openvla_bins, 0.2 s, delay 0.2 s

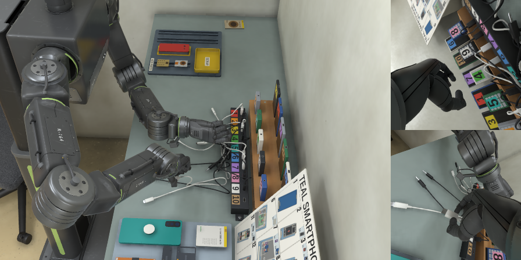R -50 139 1299, 20 73 65, 15 -68 72, 4, tips 15 27 91, 15 50 92, 5 37 55, -9 35 49, -18 34 45. L 95 -4 1373, 84 -27 46, -53 -47 70, 13, tips 14 -22 90, 14 -57 91, 5 -36 62, -8 -34 56, -18 -33 50. Base. Camera 1109, 0 -71 -71

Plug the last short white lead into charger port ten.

145 131 126 122 153 116 0 128 129 128 128 126 127 128 128 127 128 128 127 128 129 128 128 128 128 128 128 128 40 128 128 128 128 128 128 128 128 128 128 128 128 128 128 128 128 128 128
